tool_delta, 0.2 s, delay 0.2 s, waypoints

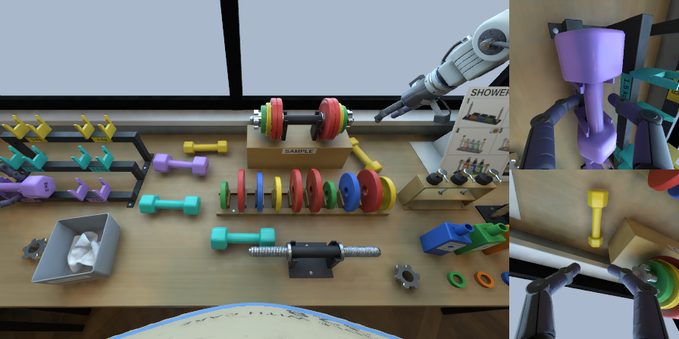R 395 398 506, -14 91 39, -94 0 -34, 41, tips 0 -29 146, 0 29 147. L -701 525 340, 8 86 50, 1 -50 87, 42, tips 0 29 146, 0 -29 147. Base. Head 0 52. Camera 597, 0 79 61, 100 0 0

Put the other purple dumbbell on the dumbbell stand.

R500500500500500500501t500499500i500501500 L502500497501500500499t500500500i500500500 B500500500
